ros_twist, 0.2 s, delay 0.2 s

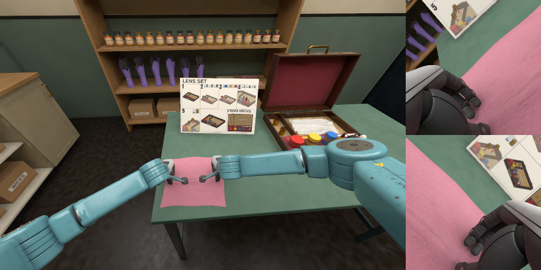R 508 -98 15, 0 0 -100, 100 0 0, 22, tips 15 25 124, 21 64 125, 4 61 126. L 506 95 16, 0 0 -100, -100 0 0, 23, tips 15 -30 125, 21 -73 126, 4 -64 126. Base. Head -5 42. Camera 130 -7 595, 74 -6 -67, -9 -100 0

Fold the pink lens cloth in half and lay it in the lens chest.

right_twist: {linear: {x: -0.002, y: 0.003, z: 0.000}, angular: {x: 0.00, y: 0.00, z: 0.00}}
right_gripper: {position: 0.000}
right_thumb: {thumb_x: 0.003, thumb_y: 0.022, thumb_z: -0.011}
right_index: {index_x: -0.001, index_y: -0.014, index_z: -0.006}
right_middle: {middle_x: 0.000, middle_y: -0.018, middle_z: -0.008}
left_twist: {linear: {x: 0.000, y: 0.000, z: 0.000}, angular: {x: 0.00, y: 0.00, z: 0.00}}
left_gripper: {position: 0.007}
left_thumb: {thumb_x: 0.007, thumb_y: -0.047, thumb_z: -0.019}
left_index: {index_x: -0.003, index_y: 0.045, index_z: -0.009}
left_middle: {middle_x: -0.001, middle_y: 0.024, middle_z: -0.010}
cmd_vel: {linear: {x: 0.000, y: 0.000}, angular: {z: 0.00}}
head: {pan: 0.00, tilt: 0.00}
